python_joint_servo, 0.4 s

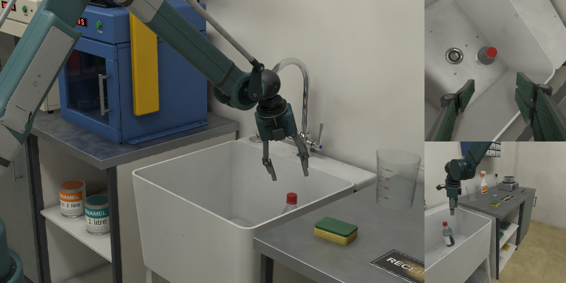R joints -41 37 131 0 70 127, 763 641 372, 26 23 -94, 96 4 27, 84. Torso joints 145. Camera 654 -1242 1128, -6 94 -34, 100 7 0
arm.servo_j([-0.718, 0.647, 2.286, 0.004, 1.221, 2.216])
arm.gripper.move(0.084)
torso.move(0.145)

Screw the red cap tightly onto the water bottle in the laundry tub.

arm.servo_j([-0.701, 0.571, 2.323, 0.000, 1.128, 2.217])
arm.gripper.move(0.090)
